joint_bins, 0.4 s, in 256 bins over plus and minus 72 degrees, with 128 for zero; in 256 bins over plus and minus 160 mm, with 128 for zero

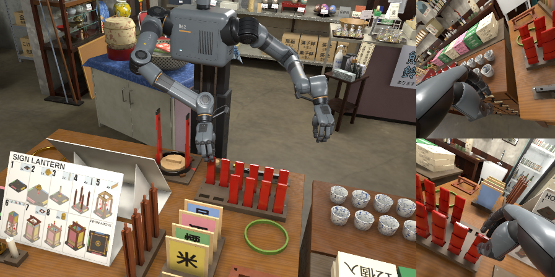R joints 69 6 -96 78 22 -59 113, 520 238 158, 4 26 -96, 99 10 7, 22, tips 17 27 123, 25 66 125, 6 66 125, -13 40 67. L joints -48 38 35 121 42 -56 22, 270 620 205, -1 0 -100, -82 -57 0, 17, tips 17 -30 123, 25 -63 125, 6 -63 125, -13 -40 67. Torso joints 801. Base. Camera 1619 616 938, -81 -29 -51, -36 93 4

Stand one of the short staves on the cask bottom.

128 128 128 128 128 129 127 45 128 131 128 127 123 128 128 124 128 128 128 128 128 128 128 128 128 128 128 45 128 128 128 128 128 128 128 128 128 128 128 128 128 128 128 128
